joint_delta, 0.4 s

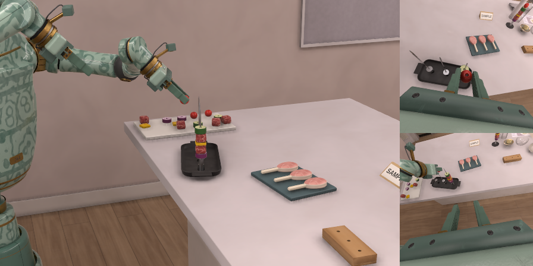R joints 113 46 -72 103 -107 86 -10, 525 -125 391, 48 52 -70, 74 -68 1, 34. L joints 84 29 -61 94 80 -131 -61, 631 218 240, 64 32 -70, 45 -90 0, 26. Torso joints 347. Base. Camera 1447 -1416 734, -40 86 -32, 91 42 -1

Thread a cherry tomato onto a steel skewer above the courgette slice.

R500501500501500500500500 L504487507412427597392499 B500500500
